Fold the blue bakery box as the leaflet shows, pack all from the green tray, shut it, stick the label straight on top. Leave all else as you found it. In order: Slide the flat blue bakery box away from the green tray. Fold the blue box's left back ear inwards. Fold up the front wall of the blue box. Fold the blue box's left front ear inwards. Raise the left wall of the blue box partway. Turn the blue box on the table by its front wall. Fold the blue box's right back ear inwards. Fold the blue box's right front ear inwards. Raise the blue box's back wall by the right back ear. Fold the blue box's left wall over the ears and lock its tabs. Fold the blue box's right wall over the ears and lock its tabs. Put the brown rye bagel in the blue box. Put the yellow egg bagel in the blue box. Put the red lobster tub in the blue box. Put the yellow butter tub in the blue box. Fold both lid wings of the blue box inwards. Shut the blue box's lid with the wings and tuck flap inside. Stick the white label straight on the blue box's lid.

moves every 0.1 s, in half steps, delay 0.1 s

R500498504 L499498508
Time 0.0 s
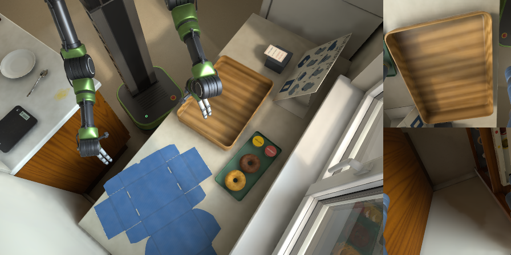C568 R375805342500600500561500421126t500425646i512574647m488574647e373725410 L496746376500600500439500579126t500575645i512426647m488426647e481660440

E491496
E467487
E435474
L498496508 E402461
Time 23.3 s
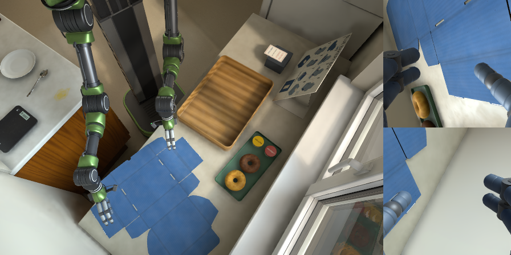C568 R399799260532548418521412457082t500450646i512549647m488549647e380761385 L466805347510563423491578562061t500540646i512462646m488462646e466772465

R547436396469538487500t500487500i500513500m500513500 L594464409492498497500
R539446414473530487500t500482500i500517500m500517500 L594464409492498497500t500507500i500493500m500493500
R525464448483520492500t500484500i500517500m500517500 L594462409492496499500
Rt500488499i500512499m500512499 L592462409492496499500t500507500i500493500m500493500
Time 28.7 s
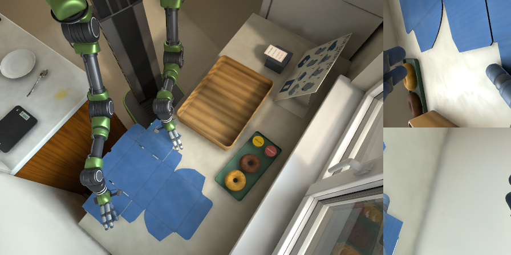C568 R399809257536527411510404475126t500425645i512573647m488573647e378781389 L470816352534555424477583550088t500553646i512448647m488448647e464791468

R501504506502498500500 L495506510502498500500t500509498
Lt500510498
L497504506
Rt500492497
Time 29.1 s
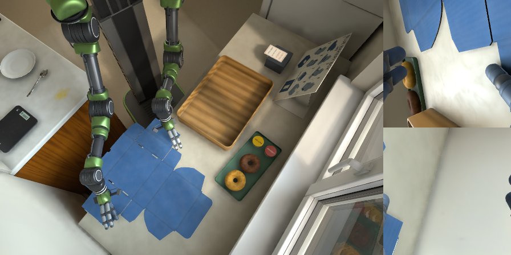C568 R399809258537527411510404475126t500425645i512573647m488573647e378781390 L469816352535556425477583551088t500552646i512448647m488448647e463791469

R502502504 L500502504t500511498
R504490500 L506490497500502500500
R508478499t500500499i500496500m500496500 L513478489500504500500t500501500i500504500m500504500
R509474509504492502500t500512500i500488500m500488500 L518474480498512500500t500495500
R508472523506482505500t500515501i500488500m500488500 L519476474494522499500t500481500i500511500m500511500
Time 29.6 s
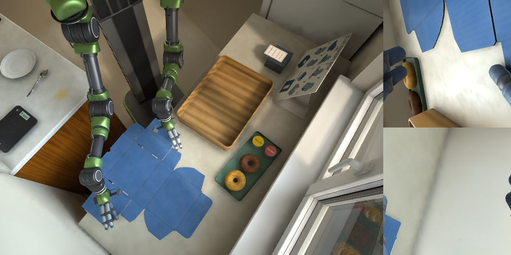C568 R399808257537527411510404475126t500422644i512573647m488573647e378781389 L470815352534556424477583551092t500558645i512448647m488448647e464791468

R504478541508472505500t500513501i500489500m500489500 L517482470492530497500t500471498i500518499m500518499
R499484550510464505500t500512500i500489500m500489500 L515490469492534497500t500498500i500502500m500502500
R498490556511462507500t500512500i500489500m500489500 L510494477494526497500t500498500i500502500m500502500
R499492554511462507500t500511500i500489500m500489500 Lt500507501
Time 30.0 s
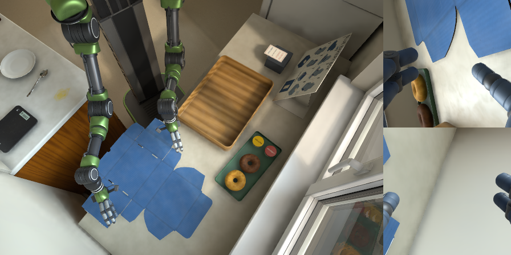C568 R400805262547532418516405472103t500438646i512558647m488558647e377781389 L472812346523553419485585551056t500535644i512462646m488462646e466790466

R500494540508472505500t500511500i500489500m500489500 L502498496498506500500
Rt500512500i500489500m500489500
Rt500512500i500489500m500489500
R500496504t500512500i500488500m500488500
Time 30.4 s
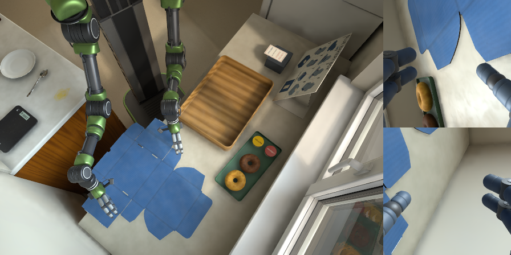C568 R400805269559537429524407471076t500452646i512545647m488545647e375781390 L473812344518552416489586551066t500542645i512459647m488459647e467790466

Rt500512500i500488500m500488500
Rt500512500i500488500m500488500
Rt500512500i500488500m500488500
Rt500506500i500496500m500496500
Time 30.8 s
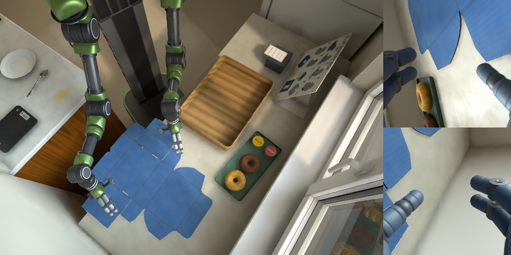C568 R400804269560538429524407471048t500467646i512532647m488532647e375781389 L473812344518552416489586551066t500542645i512459647m488459647e467790466

R500498500t500509497i500492498m500492498 L500500502
Rt500503500i500496500m500496500
Rt500509497i500493498m500493498
Rt500519494i500485496m500485496
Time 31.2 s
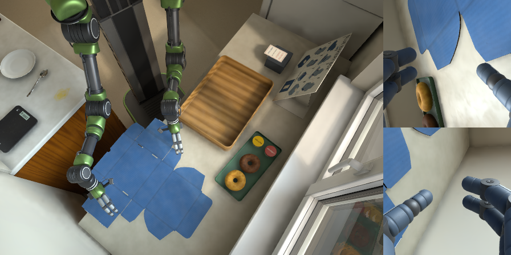C568 R400804269560537429524407471030t500476644i512523646m488523646e375781389 L473812344518552416489586551066t500542645i512459647m488459647e467790466

Rt500502500i500498500m500498500
Rt500509497i500491498m500491498
Rt500490504i500507502m500507502
R502492504i500506502m500506502 L500494502
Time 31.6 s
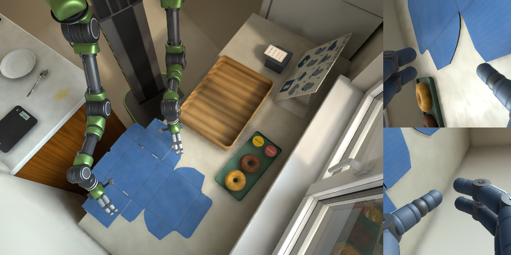C568 R400804269560537429524407471013t500485643i512516645m488516645e375781389 L473812344518552416489586551066t500542645i512459647m488459647e467790466

R502480504i500507502m500507502e500482498 L500482502e500482498
R502462502e500464498 L500464502e500464498
R500444502e500448496 L500444502e500450496
R500434502e500444496 L500436504e500444496
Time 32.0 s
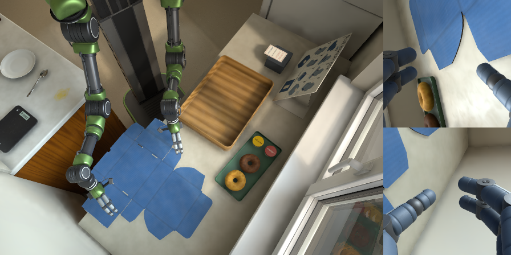C568 R400802269560538429524407471025t500478645i512521646m488521646e375779389 L473809344518552416489586551066t500542645i512459647m488459647e467788466

R500434504e500442496 L500434504e500444496
R500438504e500442496 L502440502e500444496
R502444502e500444498 L502444502e500444498
R502454502e500444498 L502456502e500446500
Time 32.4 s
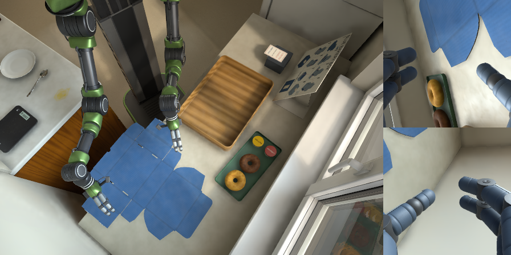C568 R400792269560537429524407471026t500478645i512521646m488521646e375770389 L473799344518552416489586551066t500542645i512459647m488459647e467779466

Re500458500 L500472502e500460500
R500486504
hold
hold
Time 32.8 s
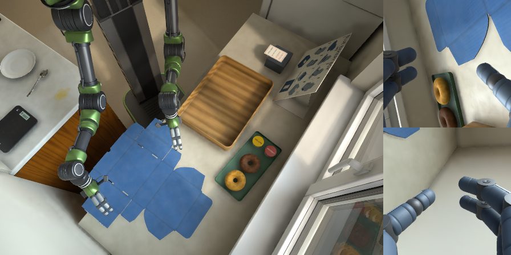C568 R400786269560538429524407471026t500478645i512521646m488521646e375763389 L473794344518552416489586551066t500542645i512459647m488459647e467772466

hold
R495512534503486506500 L511510495496516500500
R489530565505474511500 L522524486492530501500
R485546589509462515500 L530536479490542501500
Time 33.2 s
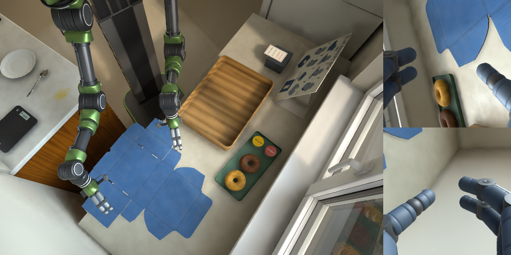C568 R400788271562539432527408471026t500478645i512521646m488521646e374763390 L473795343515551415491586550066t500542645i512459647m488459647e467772466

R484550597509458515500 L532540477488546501500
R484552597508456517500 L531542475488548501500
R482552597508456517500 L531542475488548501500
R482552599508458517500 L531540475488548501500
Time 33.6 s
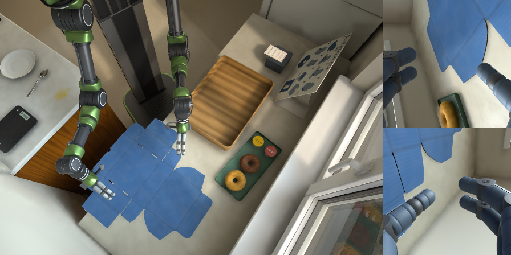C568 R397796287572548449541412475026t500478645i512521646m488521646e373767396 L478802339492546411503589545066t500542645i512459647m488459647e472772466

R482552599508458517500 L531544475488546501500
R484552599508458517500 L523562476490536501500
R484552599510456517500 L512576479494526501500
R484552597510456517500 L503564488
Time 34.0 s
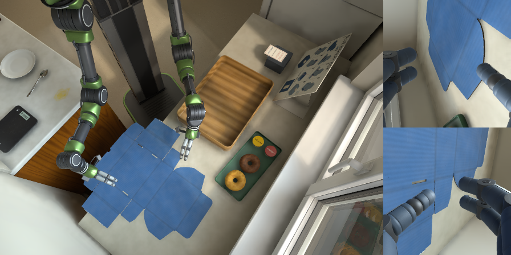C568 R394806303576557470555418483026t500478645i512521646m488521646e372771402 L482810334470540413513592538066t500542645i512459647m488459647e478769462

R482554597511458515500t500503500i500497500m500497500
R479562592507468513500t500504499i500497499m500497499
R474570582505478509500t500502500i500497500m500497500
R480568558t500504499i500496499m500496499
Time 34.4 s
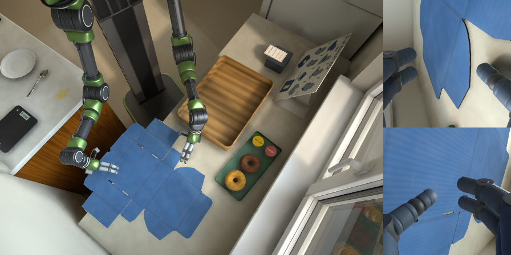C568 R391816319576564489564424492021t500481645i512519646m488519646e372774408 L482817333466539415514592537066t500542645i512459647m488459647e479766458

R487560533t500500501i500500501m500500501
R494538516t500505498i500497499m500497499
R499520506t500499501i500501501m500501501
Rt500496501
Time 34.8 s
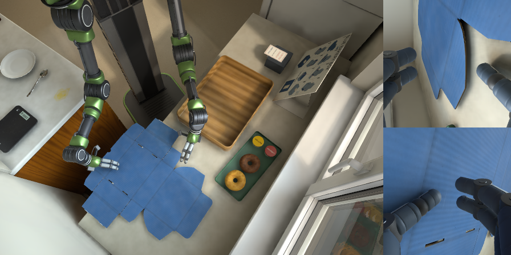C568 R389825325575565493565424493014t500486643i512517646m488517646e372775413 L482817333466539415514592537066t500542645i512459647m488459647e479766458

Rt500492503
R504502504500500500500t500491503
R502500504t500491503
Rt500491503
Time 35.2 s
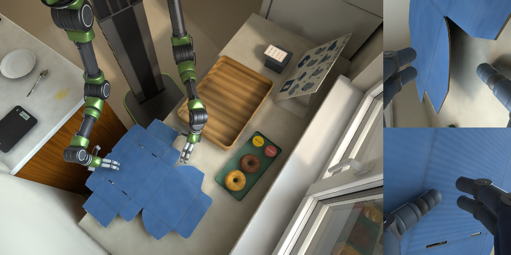C568 R389825325575566493565425494016t500485644i512518647m488518647e372776413 L482817333466539415514592537066t500542645i512459647m488459647e479766458

Rt500491503
Rt500490503
L487498485
Rt500490502 L467500452
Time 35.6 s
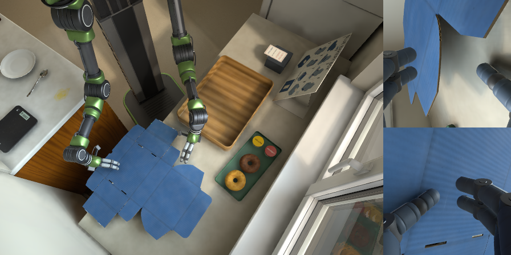C568 R389825325575566493565424494018t500483645i512518647m488518647e372776413 L482817333466540415514592537066t500542645i512459647m488459647e479766458

L445500424
L433498407
R502496500 L442498420
R502488500t500495502 L461496452
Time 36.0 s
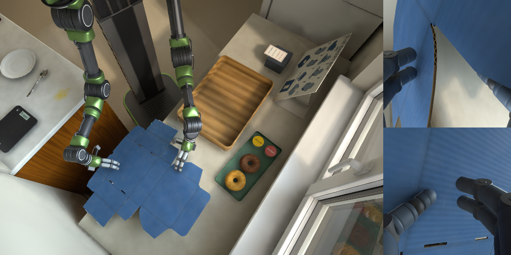C568 R389825325575566493565425494022t500479646i512518647m488518647e372776413 L473817321466539414514592536066t500542645i512459647m488459647e478759447

R504478500t500501499i500498499m500498499
R504472500t500508497i500494498m500494498
R520468484500498504500t500513495i500491497m500491497
R547466453501496508500t500516494i500489496m500489496
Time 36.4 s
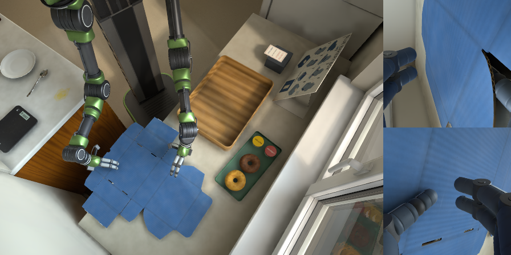C568 R389822325575566493565425493015t500482644i512515646m488515646e372776413 L470817316466539414514592537066t500542645i512459647m488459647e476751439

R574472427501494512500t500509497i500493498m500493498
R589490415501494510500t500508497i500494498m500494498
R588512423499496508500t500495505i500502503m500502503
R572530441
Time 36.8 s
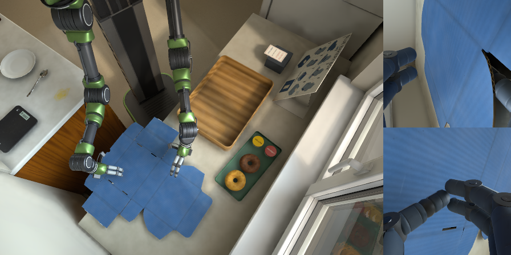C568 R400819313571570496570428495000t500495640i512506643m488506643e375771403 L470817316466539414514592537066t500542645i512459647m488459647e476751439

R550542463t500495504i500502503m500502503
R526548483t500501502i500498502m500498502 L500496504
R511544495t500503501i500496501m500496501
Rt500500502i500495500m500495500
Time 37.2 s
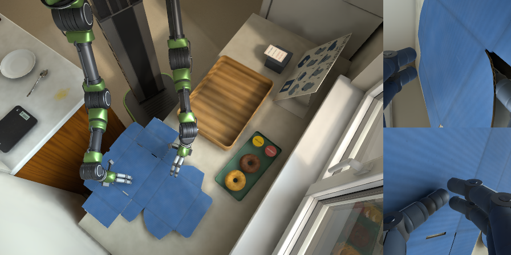C568 R408826306571571496571429496000t500496643i512508647m488508647e378767395 L470817316466539414514592537067t500543646i512459647m488459647e476751439

Rt500496503i500497499m500497499 Lt500498500
R506518505t500500501i500492497m500492497 L500498500500500500500
Rt500505498i500487494m500487494 Lt500497500
Rt500504498
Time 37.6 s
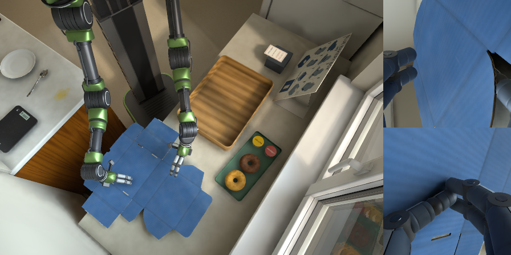C568 R407827306570572495571430496000t500502641i512506647m488506647e379766394 L470817316466539414514592536067t500544645i512459647m488459647e476751439

Rt500501499i500490495m500490495 L498494502500502498500
Rt500497502i500493498m500494498 L489474511495510489500t500497500
Rt500496502i500495498m500495498 L476450520490518477500
L465434529487524469500t500496500
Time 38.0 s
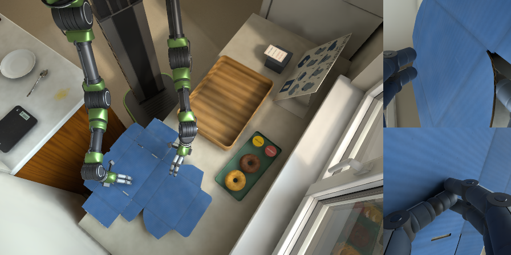C568 R408827306569572495572430496000t500502641i512506647m488506647e379766394 L469815317465539415518592534067t500543646i512459647m488459647e476752440

L459426532485528466500
L454430536483530466500
L450434539483530466500
L439442544482530464500
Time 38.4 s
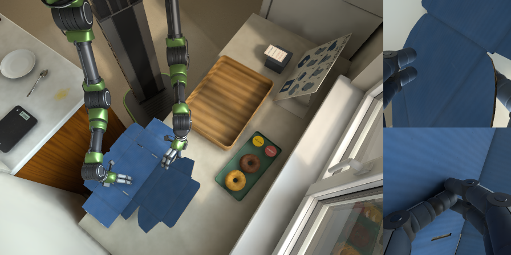C568 R408827306569572495572431496000t500502641i512506647m488506647e379766394 L462804322459539418541589522066t500543646i512459647m488459647e472761449

L433450549480526464500
L424462557480524462500t500496500
L419472560480522462500
L417484562480520464500
